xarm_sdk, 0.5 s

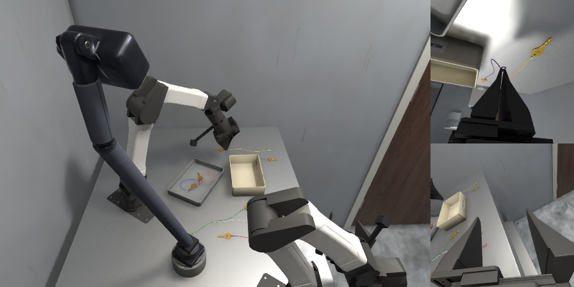R 288 -342 134, 85 43 -30, 36 -90 -24, 75. L 454 160 59, 34 -36 -87, 73 68 0, 3. Camera -351 -318 810, 66 43 -61, 55 -83 1
right.set_servo_cartesian([288.5, -341.7, 133.7, -141.2, -67.1, -14.6])
right.set_gripper_position(850)
left.set_servo_cartesian([453.7, 160.2, 58.9, 179.8, 30.1, 133.1])
left.set_gripper_position(36)

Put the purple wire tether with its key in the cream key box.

right.set_servo_cartesian([288.4, -342.0, 133.8, -141.2, -67.1, -14.6])
left.set_servo_cartesian([478.5, 117.9, 97.6, 180.0, 30.8, 136.7])
left.set_gripper_position(0)
